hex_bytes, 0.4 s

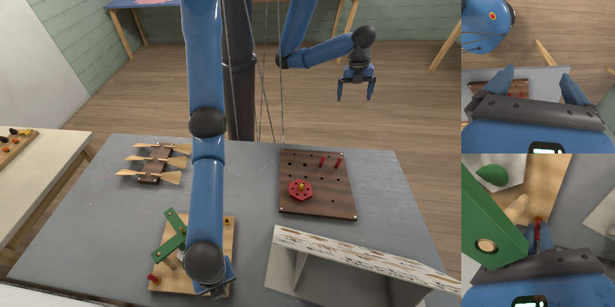R -86 665 111, 1 100 0, 93 -1 36, 13. L 459 548 744, 15 98 -13, 94 -18 -30, 94. Base. Camera 721, -6 76 65, 100 8 0

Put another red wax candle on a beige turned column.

7FC7FF7FF8047F9800B44800800800800800800000800800800
